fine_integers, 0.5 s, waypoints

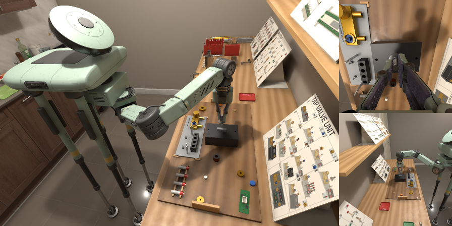R 710 32 149, 1 -1 -100, 100 -1 1, 11. Base. Camera 723 -694 727, -28 75 -60, 96 26 -12
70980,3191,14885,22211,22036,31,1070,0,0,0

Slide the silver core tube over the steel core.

57769,7255,12598,22309,22114,-41,806,5,-6,-3
